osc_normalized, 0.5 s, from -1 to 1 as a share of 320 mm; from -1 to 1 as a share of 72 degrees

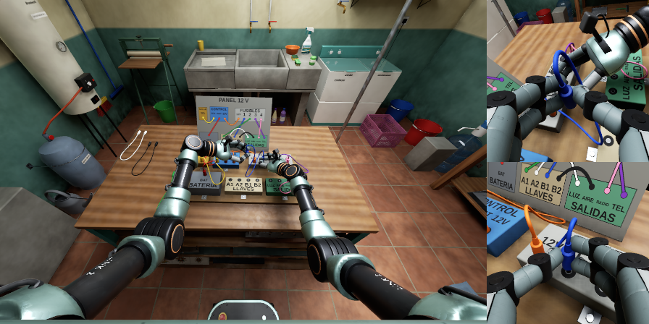R 743 -103 97, 80 43 -42, 49 -87 4, 5, tips 0 -12 145, 12 9 147, -12 10 146. L 677 -13 205, 31 -85 -42, -94 -23 -25, 5, tips 0 12 145, 12 -10 146, -12 -10 147. Base. Head 0 48. Camera 134 0 747, 67 0 -74, 0 -100 0

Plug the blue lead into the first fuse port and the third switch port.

[0.001, -0.001, -0.035, 0.001, 0.001, -0.007, 1.00, 0.000, 0.000, 0.000, 0.000, 0.000, 0.000, 0.000, 0.000, 0.000, 0.000, 0.000, 0.000, 0.000, 0.000, 0.000, 1.00, 0.000, 0.000, 0.000, 0.000, 0.000, 0.000, 0.000, 0.000, 0.000, 0.000, 0.000, 0.000, 0.000, 0.000]
